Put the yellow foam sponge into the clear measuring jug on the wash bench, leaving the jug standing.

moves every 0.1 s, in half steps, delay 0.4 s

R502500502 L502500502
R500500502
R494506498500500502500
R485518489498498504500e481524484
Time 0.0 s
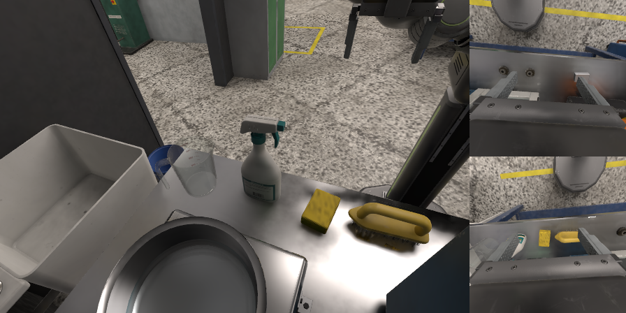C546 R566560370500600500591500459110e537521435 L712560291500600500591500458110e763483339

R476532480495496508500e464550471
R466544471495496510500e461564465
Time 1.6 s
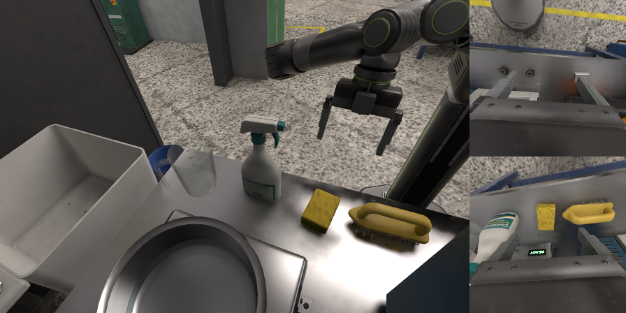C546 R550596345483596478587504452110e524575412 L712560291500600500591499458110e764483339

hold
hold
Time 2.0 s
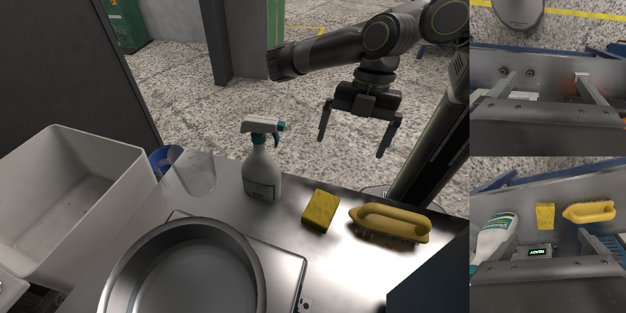C546 R550596344483596477587504451110e525576412 L712560291500600500591500458110e764483339

hold
R502498502
hold
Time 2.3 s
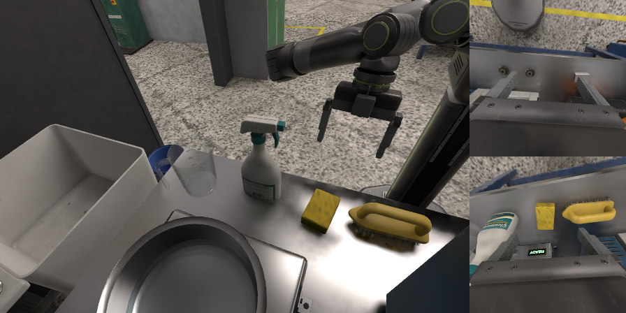C546 R550596344483596477587504451110e525576412 L712560291500600500591500458110e764483339

hold
R492520495494500501470
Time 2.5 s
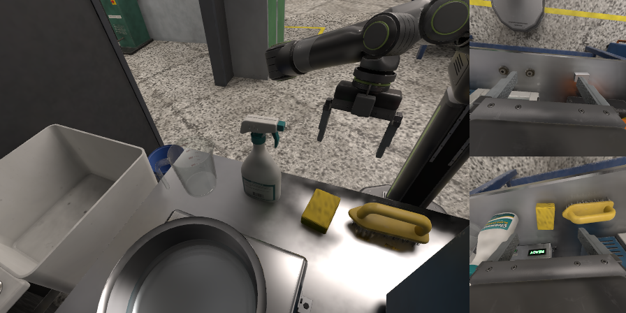C546 R550596345483596477587504451110e525576412 L712560291500600500591499458110e764483339

R483544487488502503500
R477564484479502506500
R475574482475502510500
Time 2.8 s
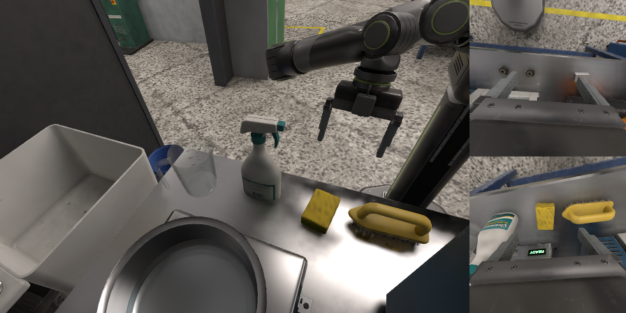C546 R550596345483596477587504451110e525576412 L712560291500600500591500458110e764483339

R479570484475500510500
R485560487475500510500
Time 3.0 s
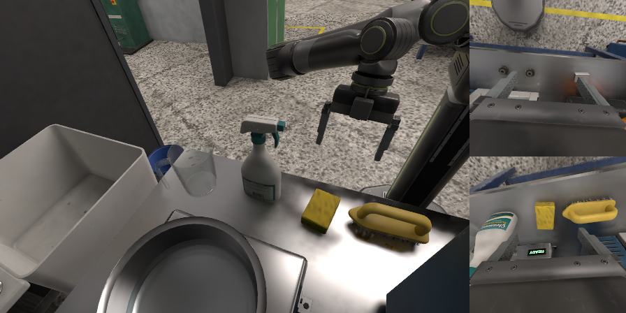C546 R549600343482595474587503451110e525576414 L712560291500600500591500458110e763483339

R491546489479502510500
R495532494483502509500
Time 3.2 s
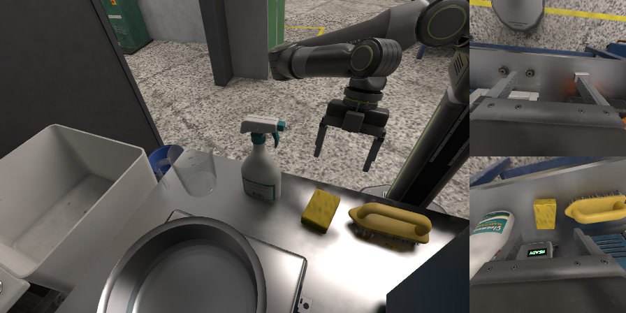C546 R546607341480592467587501450087e527580420 L712560291500600500591500458110e764483339

R498516496
R500504500
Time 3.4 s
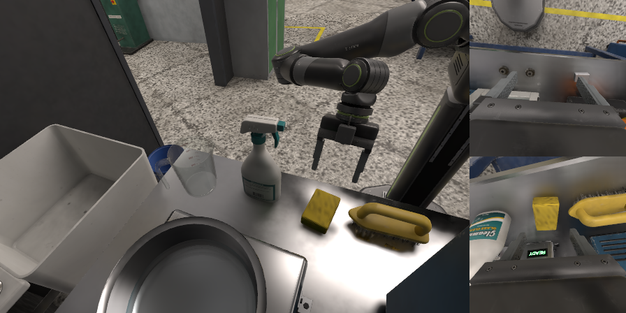C546 R544615339476588458587500450080e531586426 L712560291500600500591500458110e764483339

hold
hold
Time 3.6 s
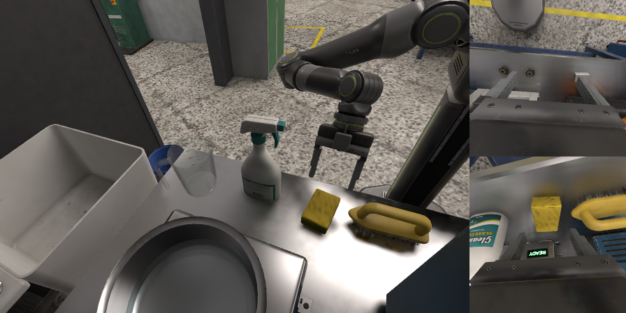C546 R543620338473584452586499449080e536593431 L712560291500600500591500458110e763483339

R498522496492500503500
R497548492485500509500
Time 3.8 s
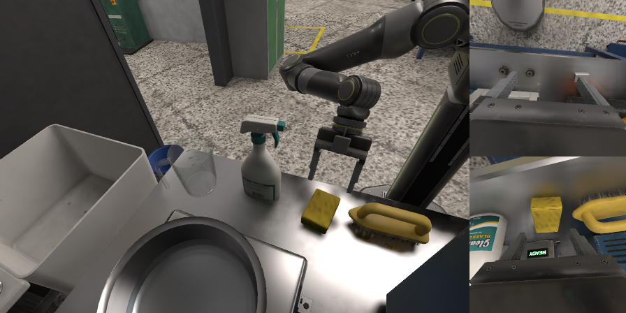C546 R542621338472582450586499449080e538596432 L712560291500600500591500458110e763483339

R495560492485500511500
R495558490485500511500
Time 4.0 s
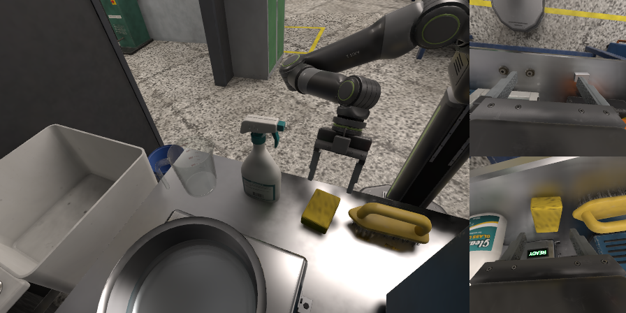C546 R542621338472582451586499449080e538596432 L712560291500600500591500458110e763483339

R495546492487500509500
R498532496491500507500
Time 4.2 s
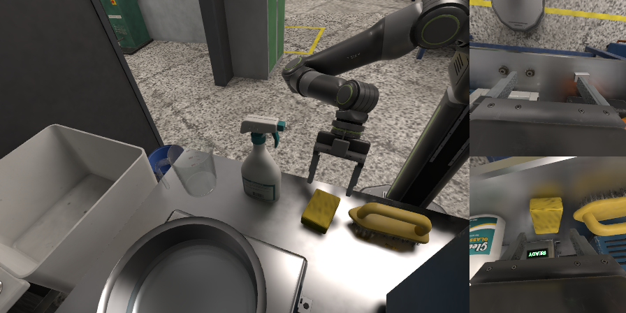C546 R542625337470580447586499449080e541599434 L712560291501600500591500458110e763483339

R500516498
R500504500498500500500
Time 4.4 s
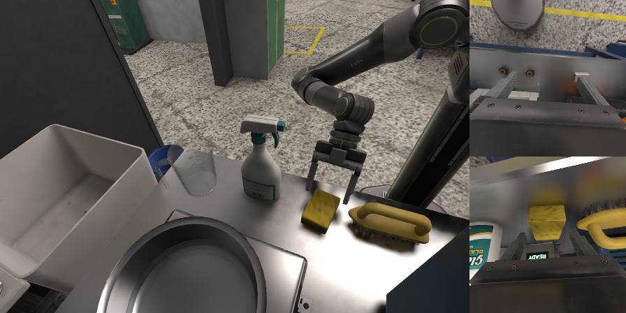C546 R541632336467575443586499450080e550609436 L712560291500600500591499458110e763483339

hold
R502498502500500500462
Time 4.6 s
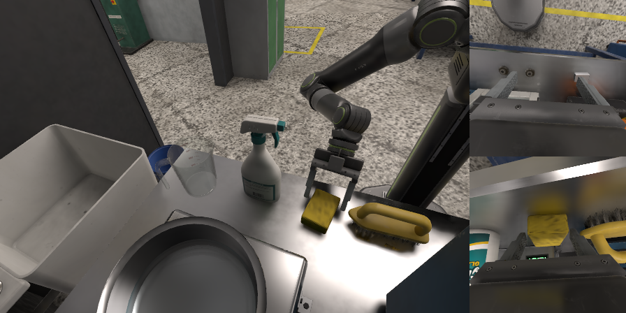C546 R540637335465572440586500450080e558616438 L713560291500600500591500458110e763483339

hold
hold
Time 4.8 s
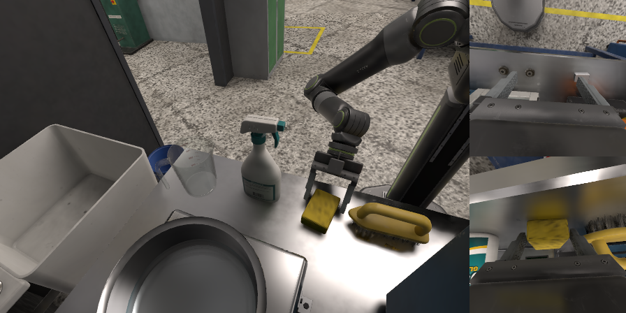C546 R540638334464571439586500450080e561619438 L713560291500600500591500458110e763483339

hold
hold
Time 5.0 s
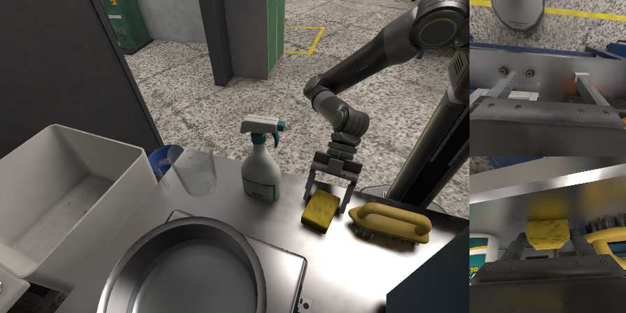C546 R540638334465571439586500450080e561618439 L712560291500600500591500458110e763483339

hold
hold
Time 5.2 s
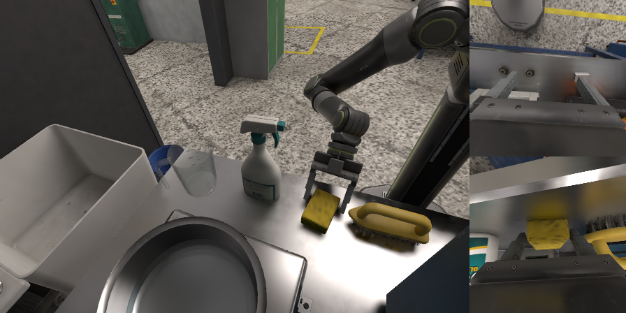C546 R540638334464571439586500450079e561618439 L713560291500600500591500458110e763483339

hold
R500502502500500500497
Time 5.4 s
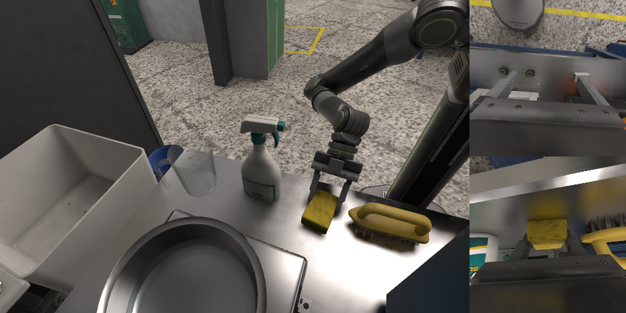C546 R540638334464571439586500450052e561618438 L713560291500600500591500458110e763483339

hold
hold
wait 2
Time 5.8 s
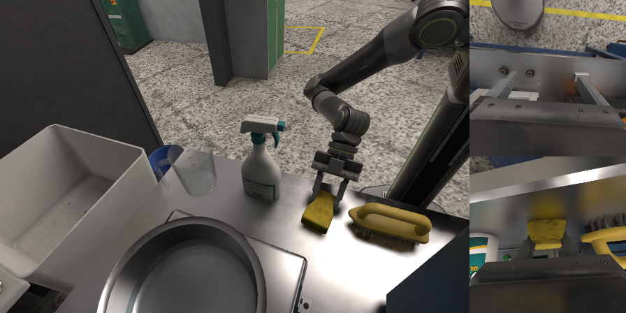C546 R540638334464571439586500450044e561618438 L713560291500600500591500458110e763483339

hold
R498480504500508496500
R493458507499516492500
R492440503497524488500
R492430497497528486500
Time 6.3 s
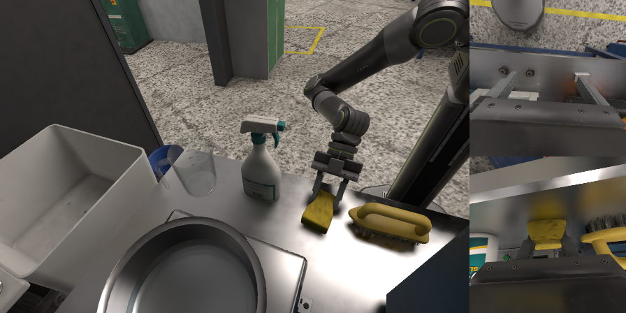C546 R540638334464571439586500450044e561618439 L713560291500600500591500458110e763483339

R491422491497530486500
R489420487495532484500
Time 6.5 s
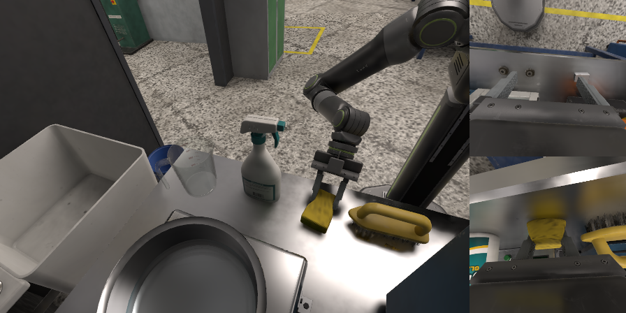C546 R540636335464571440585499448043e559617438 L713560291500600500591500458110e763483339

R485418483493532483500
R483418483493532485500
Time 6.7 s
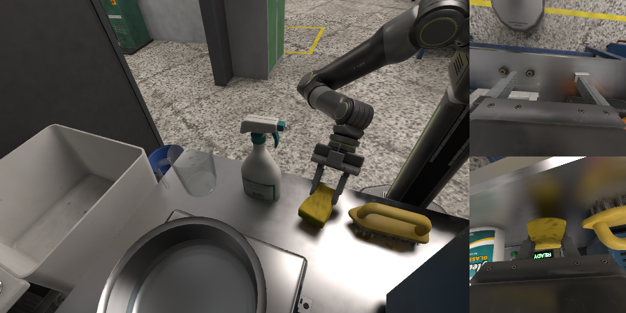C546 R539630335462572442580495440043e553613436 L712560291501600500591499458110e763483339

R479418482493532485500
R478420480491532485500
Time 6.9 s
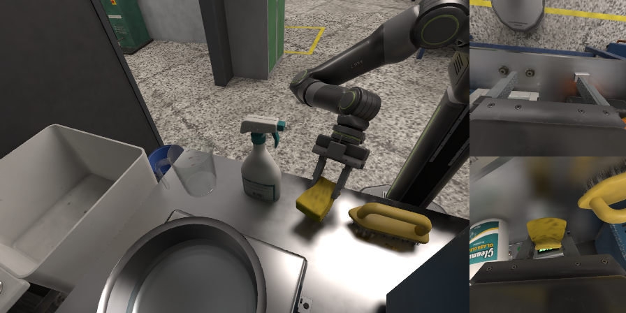C546 R538622334460574446572489432043e546608430 L712560291501600500591499458110e763483339

R474424480491530487500
R469428481489530485500
